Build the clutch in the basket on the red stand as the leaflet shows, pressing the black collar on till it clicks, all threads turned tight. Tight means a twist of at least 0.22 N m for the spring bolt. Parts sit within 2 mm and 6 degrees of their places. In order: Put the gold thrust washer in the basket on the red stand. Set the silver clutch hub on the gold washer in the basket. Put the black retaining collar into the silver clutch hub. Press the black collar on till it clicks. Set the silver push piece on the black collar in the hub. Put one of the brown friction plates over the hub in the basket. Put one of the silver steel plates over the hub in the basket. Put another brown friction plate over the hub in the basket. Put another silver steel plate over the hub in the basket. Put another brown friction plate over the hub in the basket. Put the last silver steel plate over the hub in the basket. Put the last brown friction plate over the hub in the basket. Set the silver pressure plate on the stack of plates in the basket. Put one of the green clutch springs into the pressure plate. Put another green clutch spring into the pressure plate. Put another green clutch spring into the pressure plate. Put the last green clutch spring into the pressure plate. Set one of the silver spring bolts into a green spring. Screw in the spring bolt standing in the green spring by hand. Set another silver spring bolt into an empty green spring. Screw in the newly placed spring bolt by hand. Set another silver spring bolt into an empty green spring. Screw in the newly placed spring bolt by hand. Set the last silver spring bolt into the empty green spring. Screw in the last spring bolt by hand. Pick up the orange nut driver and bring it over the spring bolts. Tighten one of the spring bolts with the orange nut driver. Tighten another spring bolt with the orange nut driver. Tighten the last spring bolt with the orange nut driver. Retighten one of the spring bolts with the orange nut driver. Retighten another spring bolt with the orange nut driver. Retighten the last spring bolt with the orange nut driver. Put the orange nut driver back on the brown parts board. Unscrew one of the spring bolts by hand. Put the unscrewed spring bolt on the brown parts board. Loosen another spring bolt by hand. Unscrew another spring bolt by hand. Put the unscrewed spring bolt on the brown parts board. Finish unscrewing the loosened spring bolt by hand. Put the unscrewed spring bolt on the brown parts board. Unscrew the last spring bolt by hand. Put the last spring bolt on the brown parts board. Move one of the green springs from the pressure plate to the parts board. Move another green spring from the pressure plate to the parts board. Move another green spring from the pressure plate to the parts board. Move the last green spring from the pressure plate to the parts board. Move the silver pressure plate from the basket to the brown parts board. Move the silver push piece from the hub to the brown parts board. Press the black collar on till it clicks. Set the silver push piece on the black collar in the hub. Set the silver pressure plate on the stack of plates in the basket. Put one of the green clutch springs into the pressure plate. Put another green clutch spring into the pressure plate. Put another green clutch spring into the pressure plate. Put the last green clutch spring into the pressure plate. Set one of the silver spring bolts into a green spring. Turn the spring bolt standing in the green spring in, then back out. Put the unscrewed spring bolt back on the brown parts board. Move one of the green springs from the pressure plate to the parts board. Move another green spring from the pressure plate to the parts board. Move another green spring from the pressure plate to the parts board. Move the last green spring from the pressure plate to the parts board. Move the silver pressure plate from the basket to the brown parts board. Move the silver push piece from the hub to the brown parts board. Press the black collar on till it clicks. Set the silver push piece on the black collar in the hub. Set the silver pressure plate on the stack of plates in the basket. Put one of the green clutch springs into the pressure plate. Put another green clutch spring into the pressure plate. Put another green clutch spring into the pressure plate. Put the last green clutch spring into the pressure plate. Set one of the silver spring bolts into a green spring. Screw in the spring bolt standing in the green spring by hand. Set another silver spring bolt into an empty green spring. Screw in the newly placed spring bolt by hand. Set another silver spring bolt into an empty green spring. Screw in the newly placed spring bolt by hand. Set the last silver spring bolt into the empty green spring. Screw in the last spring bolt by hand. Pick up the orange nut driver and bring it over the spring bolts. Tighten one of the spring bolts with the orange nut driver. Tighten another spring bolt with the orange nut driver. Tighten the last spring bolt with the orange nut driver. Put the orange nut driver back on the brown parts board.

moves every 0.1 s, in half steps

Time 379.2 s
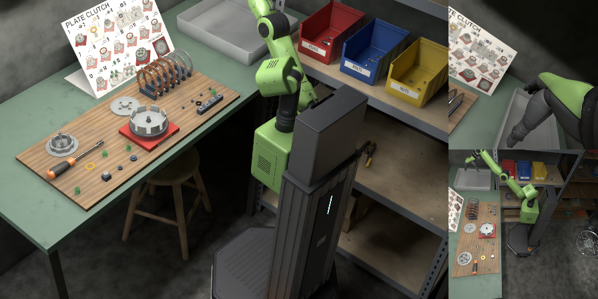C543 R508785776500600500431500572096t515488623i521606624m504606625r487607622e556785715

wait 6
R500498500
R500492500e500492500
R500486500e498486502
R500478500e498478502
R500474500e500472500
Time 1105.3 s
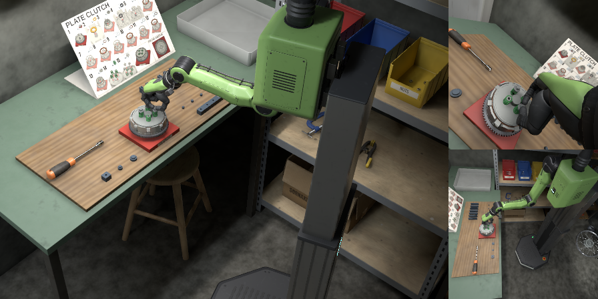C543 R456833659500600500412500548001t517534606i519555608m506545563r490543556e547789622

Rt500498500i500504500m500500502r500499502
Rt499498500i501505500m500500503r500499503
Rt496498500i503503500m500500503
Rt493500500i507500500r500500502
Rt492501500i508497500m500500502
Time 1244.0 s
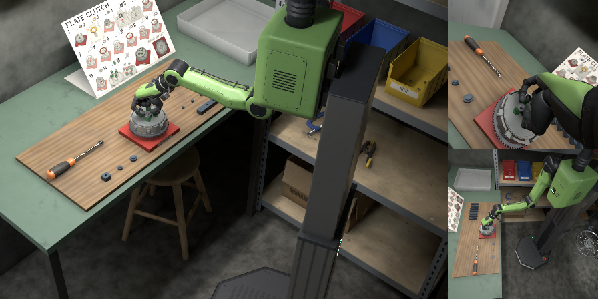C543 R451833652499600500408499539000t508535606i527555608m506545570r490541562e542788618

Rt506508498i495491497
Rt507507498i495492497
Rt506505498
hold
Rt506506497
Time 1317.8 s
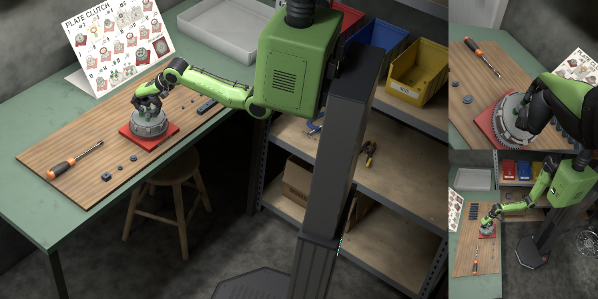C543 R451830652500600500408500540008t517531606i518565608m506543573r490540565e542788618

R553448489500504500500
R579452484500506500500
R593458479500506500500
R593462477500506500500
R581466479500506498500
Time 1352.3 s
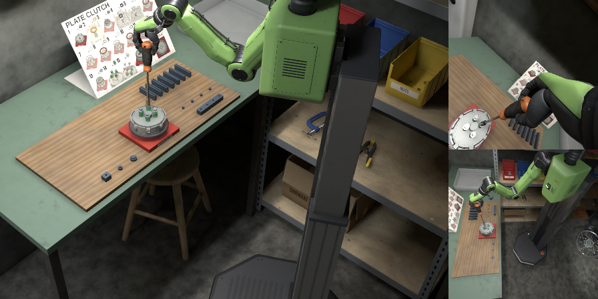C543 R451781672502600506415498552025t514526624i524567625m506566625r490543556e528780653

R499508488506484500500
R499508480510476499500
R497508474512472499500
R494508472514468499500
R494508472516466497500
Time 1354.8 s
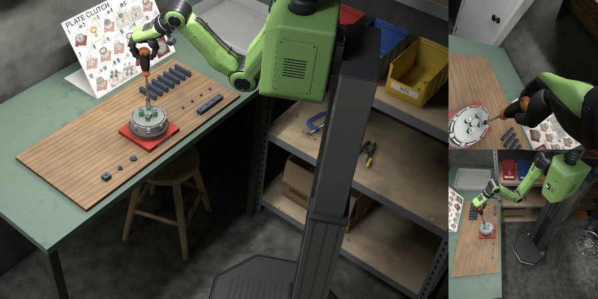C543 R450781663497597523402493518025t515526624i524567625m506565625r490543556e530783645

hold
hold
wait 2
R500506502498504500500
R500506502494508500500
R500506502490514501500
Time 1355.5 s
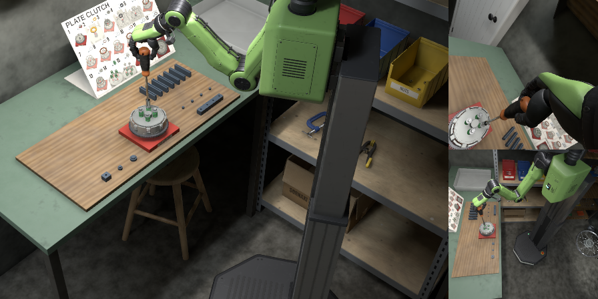C543 R450781664497598521403492522025t515526624i524567625m506565625r490543556e530783645

R500506502486520503500
R500506502482524505500
R502506502480528505500t501513497
R502502502480528507500
R502500502480528509500
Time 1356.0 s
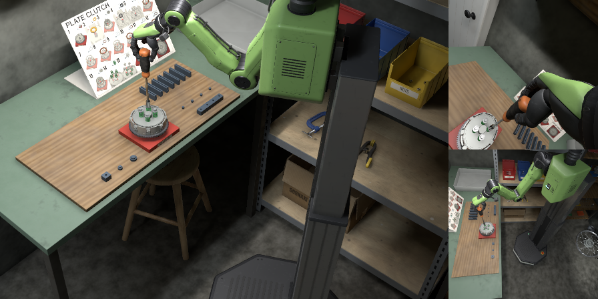C543 R450782664495600506411493544025t515526624i524567626m506565625r490543556e530783647

R502498502481528511500
R502500502481528511500
R502500502483526511500
R502500502485522511500
R502500502488518509500t506514497i499492498m500495498
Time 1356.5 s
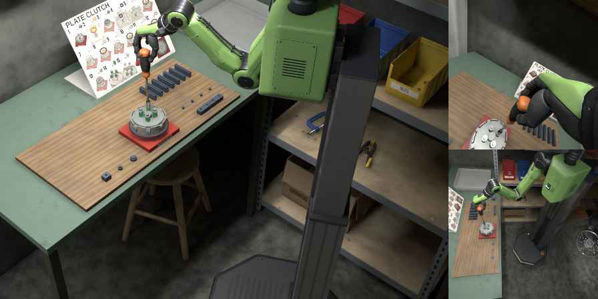C543 R450782664486599493423493564025t512526624i524566625m506566625r490543556e533783648

R502500502492512506500
R504500502496508504500
R506500504496508502500
R509500510494514504500
R513500515492520506500t508514497
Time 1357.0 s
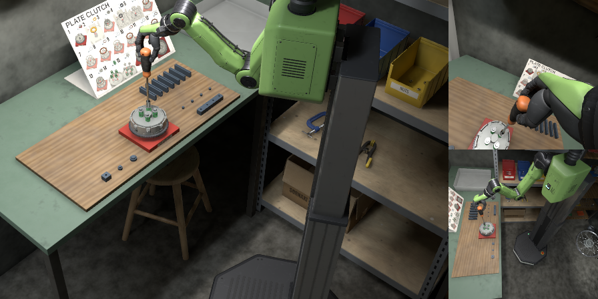C543 R452782665481598490430494572025t512526624i524566626m506566625r490543556e535784650

R517502519488526509500
R519502521488528507500
R519502519488528507500t509513497i498491497
R515502517490524505500
R511502513492518504500
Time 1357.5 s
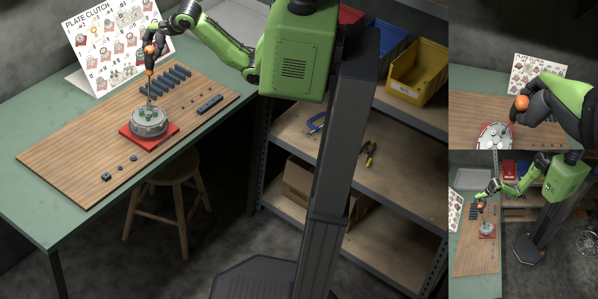C543 R455783669473595485448498585023t513527624i525568626m506562624r490543556e540784654

R509502510496512502500t510513497i497489497m500499500
R504500504500502500500t509512497m500498499
R498498498504492498500t505513497i498487497m500497499
R487496489508482496500
R483494481512476493500
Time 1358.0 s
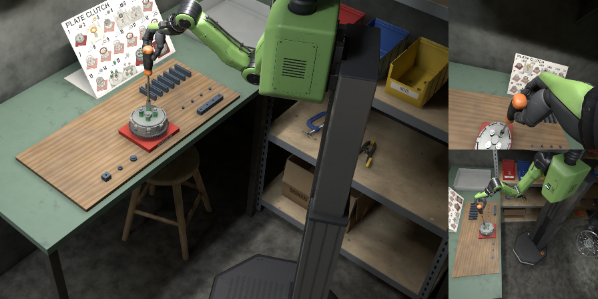C543 R455783668475596486443497582021t518527624i524568626m506559623r490543556e540784654

R479496477514470491500
R477496475516466491500t502513496
R474498473513466489500
R476498473513466489500
R474500471513466487500t500513497
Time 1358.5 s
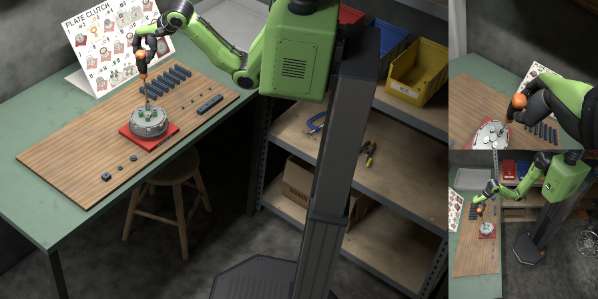C543 R449782663487599493421494561021t520527624i524568626m506558623r490543556e532783648

R474500471513464487500
R476504473511466485500t498513497i498488497
R479506475509470487500
R483508479505478490500t496513497i500489497
R489508485504486492500
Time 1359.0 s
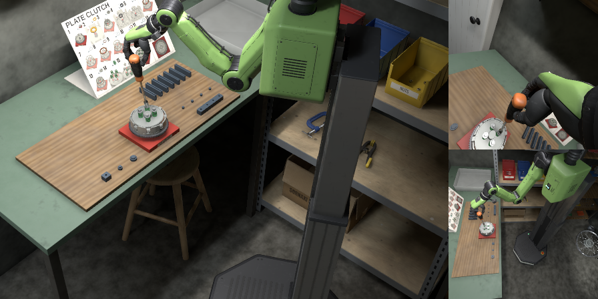C543 R445782658498600500408498540020t517528624i524567626m506558623r490543556e524782642

R496508492500496496500
R502504502498504502500
R509504510496512506500
R515502515492520508500
R517502519491526511500t505512497i498489497
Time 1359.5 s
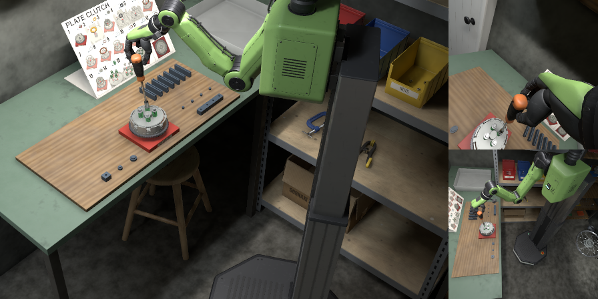C543 R446782659494600497412496547019t513529624i525567626m506558623r490543556e525782643

R519500521491528513500
R519500521491526511500
R517500519490524509500
R513500515492518506500
R509500510496510504500
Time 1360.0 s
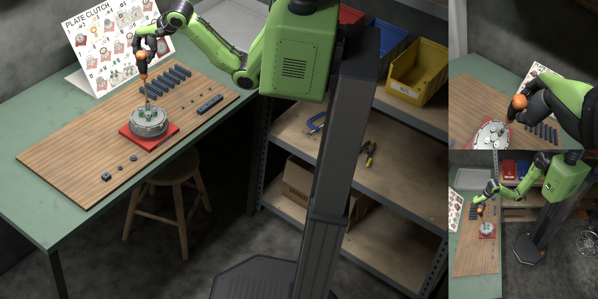C543 R450782663485599492424494564019t515528624i525567626m506558623r490543556e532783648

Rt503507499i498491498m500502501
R502500502500502502500t503504499i498493498m500504501
R500500500r500500501
Rm500502501
Ri499494499r500499501
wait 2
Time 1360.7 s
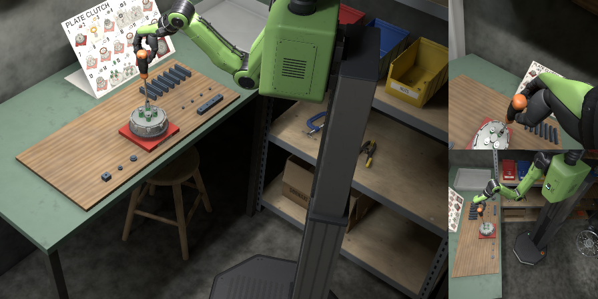C543 R450782663484598492424493565023t515527624i524567626m506562624r490542557e533784648

R498500504500500498500
R494502508502500494500
R493502512502500492500
R491500515502500492500
R491500515502500492500
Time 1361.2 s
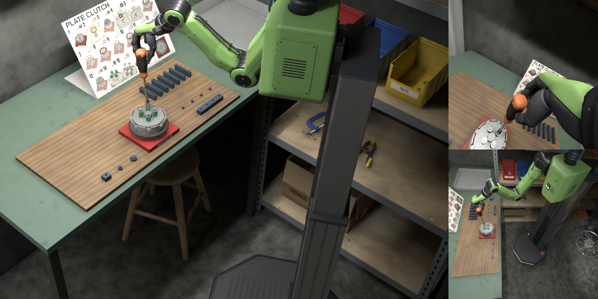C543 R449782665489599493424496565023t515527624i524567626m506562624r490542557e530782649

R493500514502500492500
R495500514502502494500
R495500512502500494500t501504500i499495499r500500501
Rt500501500i500499500r500500501
Rt500499500i500501500m500501500r500500499
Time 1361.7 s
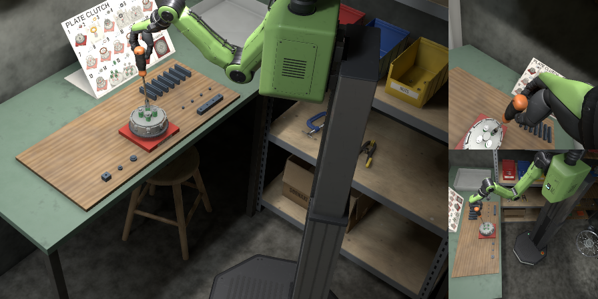C543 R448782668495600494424500565023t515526625i524567626m506562624r490542558e527780651

Rt500498500i500503500m500503500r500500499
Rt500497500i500504500m500504500
Rt500496500i500505500m500505500
Rt500489500i500511500m500514501r500499504
Rt500488500i500512500m500516501r500499505
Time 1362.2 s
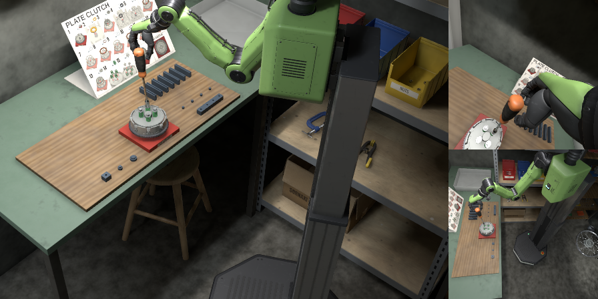C543 R448782668494600494424500565036t515521625i524574626m506570625r490542558e527780651

Rr500499506
Ri500504499m500506500r500499505
Rr500499504
hold
hold
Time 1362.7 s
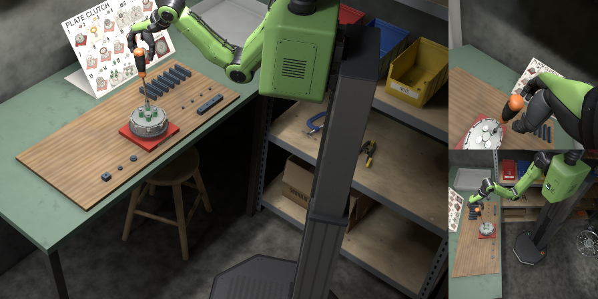C543 R448782668494600494424500565057t515511625i524583625m506583625r490540566e527780651

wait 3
R497502490498500502500
R495506482494500504500t500505500i500495500m500496500
R493508476496498504500m500495500
R493506478498492502500t500505500i500495500m500495500
R495502484504486496500t500504499i500498500m500498499
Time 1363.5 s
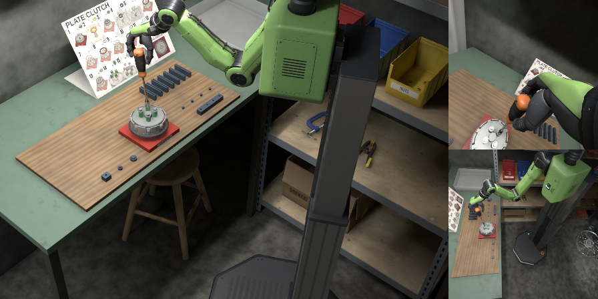C543 R446784664492599491422500563047t515516625i524578625m506578625r490540566e527781648

R496500492510480491500t501514498i499493500m500494499r500501498
R496500496514476491500t500504500i500498500m500497500r500501500
R498500496514474491500t500497501i500501500m500500501r500500501
R500500496516474491500i500503500
R500498496516474493500m500502500
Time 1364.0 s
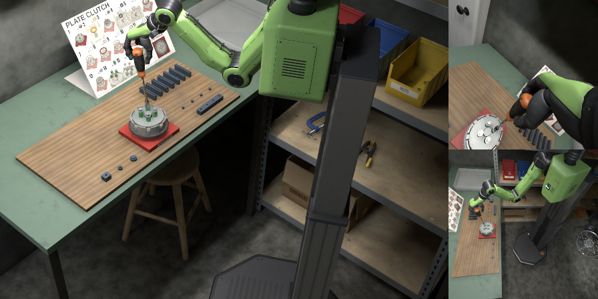C543 R446784664501600501411500546042t515519625i524576625m506576625r490540566e525781646

R498500496516474495500
R498500496516474495500
R500500496516474493500
R500500496516474495500
R500500496516474497500
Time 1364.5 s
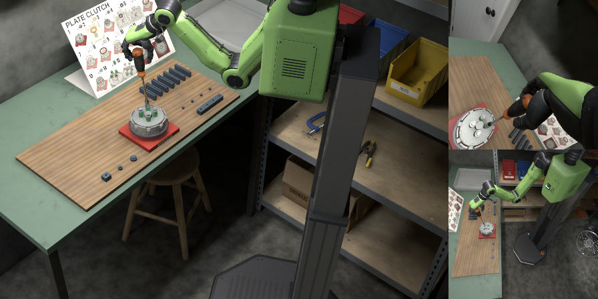C543 R446784663504599516403500524044t515517625i523577625m506576625r490540566e524781645

R500502496516474497500
R502500496516474497500
R502500496518476497500
R502502496518476499500
R500502496516478501500
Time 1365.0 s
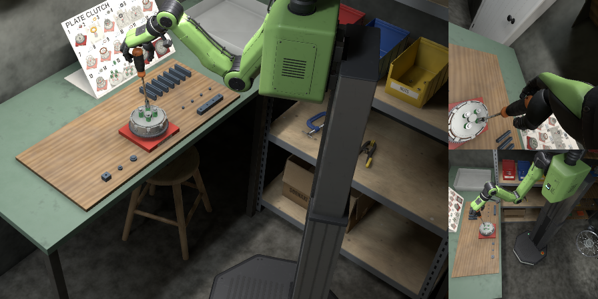C543 R446784663500595531400500501044t515517625i523577625m506576625r490540566e526782643

R502500498512482501500
R500500498508488500500
R500500498504494500500
hold
R500500500
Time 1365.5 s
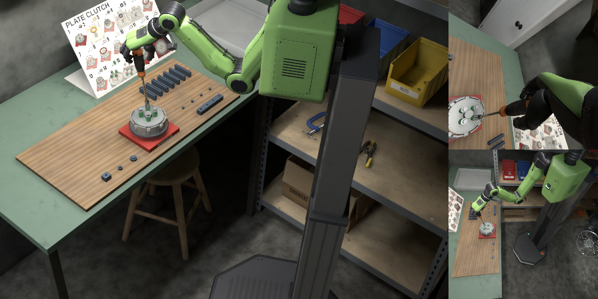C543 R446784663497592538400500492044t515517625i523577625m506576625r490540566e527783642

Rt500506499i500496500m500496500
Rm500495500
Rt500506500i500495500
Ri500496500m500495500
Rt500503500i500496500m500495500
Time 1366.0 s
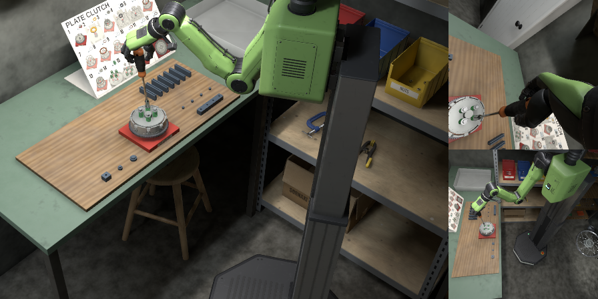C543 R446784663497593538400500492031t515524624i523571625m506570625r490540566e527783642

Rt500504500i500496500m500495500
Rt499500500i500496500m500500501
Ri500496500m500501500
Rt500508498i500498499m500496498
Rt502522494i499493498m500490496r500500497
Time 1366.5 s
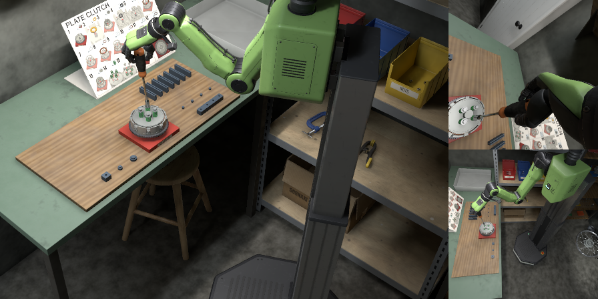C543 R446784663497593538400500492028t515525624i524568625m506568625r490540566e527783642

Rt503526492i499490497m499488496
Ri499489497r500500497
Ri499488497m499487496r500500497
Rt502524492m500487495r500500497
Rt502525492r500500497
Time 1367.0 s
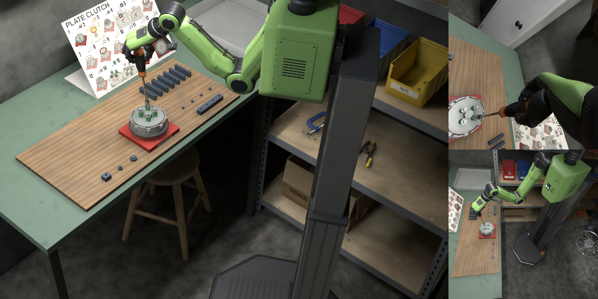C543 R446784663497593538400500492026t515527624i524567625m506567625r490540561e527783642

Rt502526491i498488496m500487495r500500497
hold
R502500500t503527490i498487496m499486494r500501497
R506500500500500502500t503528490
R510502497502500506500m499485494
R512502497502500508500t503529489i498486496m500485494r500501499
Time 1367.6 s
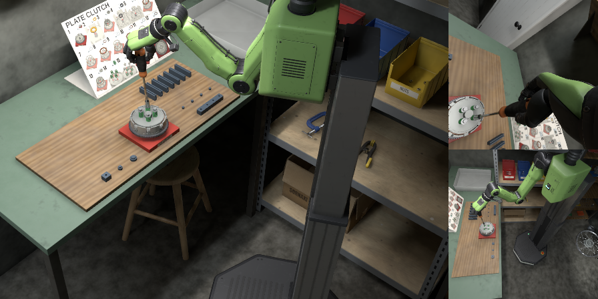C543 R447784663494592539400497492025t515527624i524567625m505567625r490541557e529784642

R514502497502500508500t503530489r500502499
R514502499502500508500t504532487i498485495m500484493
R512502499502500506500
R508502500
R502502500500500502500i498484495
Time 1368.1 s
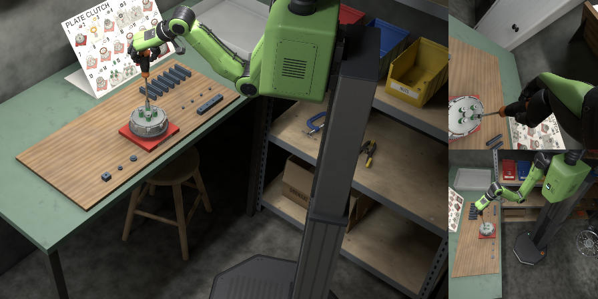C543 R450784663490591540401493492025t515527624i524567625m506567625r490543556e534786641

hold
hold
R500502500498504500500
R498502502494508498500
R498502502490512499500
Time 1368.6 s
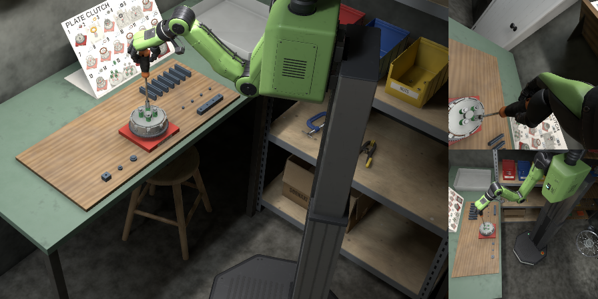C543 R450784663491592538400492495025t515527624i524567625m506567625r490543556e534786642

R498502502486516499500
R498500502484518501500
R498500504484520501500
R498502504484520501500
R498502502484518501500
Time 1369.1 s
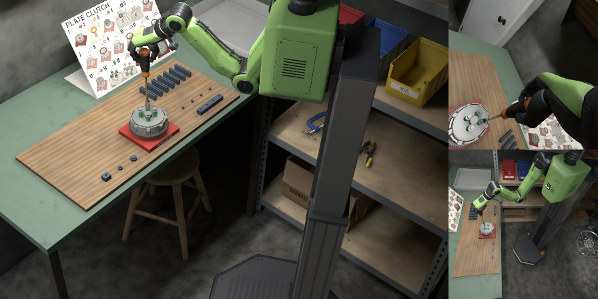C543 R450784663496596526401492513025t514527624i524566625m506567624r490543556e532785644

R498500500486518503500
R498500502486520503500
R500500502484520503500
R500500502486520503500
R500500502486520503500t508532487i498486495
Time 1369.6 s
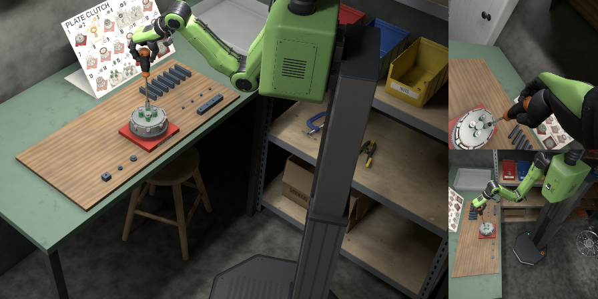C543 R450784663497599515405493530025t512527624i524565625m506567624r490543556e531784645

R500500502486520505500
R500500500488516505500t510533487
R498502498492512502500
R498502498494506502500
hold
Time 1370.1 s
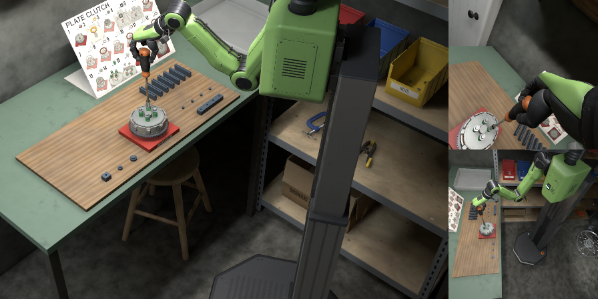C543 R450784663495600508409493540025t512527624i524565625m507567624r490543556e531783646

R500502498498502500500
Rt511533487i497486495m499484495
hold
hold
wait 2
Rt512533486
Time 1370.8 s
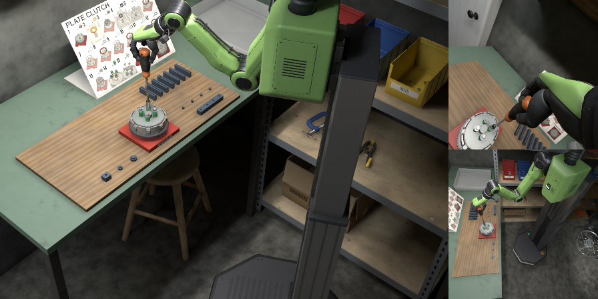C543 R450784663496600508409493540025t513527624i523566625m506567624r490543556e531783646

hold
hold
hold
R500502500498504502500
R500502500494508502500
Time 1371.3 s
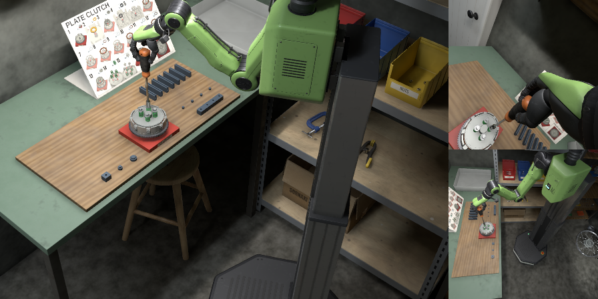C543 R450784663496600507409493540025t514527624i523566625m506567624r490543556e531784646

R500502502492512504500
R500502502490514505500
R502502502490514505500
R500502502490514505500
R500502502492514504500
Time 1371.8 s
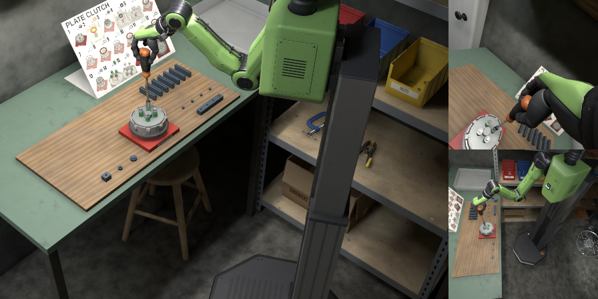C543 R450784663493600501414493550025t514527624i523566625m506567624r490543556e532784647

R500502502492512504500
hold
Rt512532487i498484495
hold
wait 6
R500502500496504502500
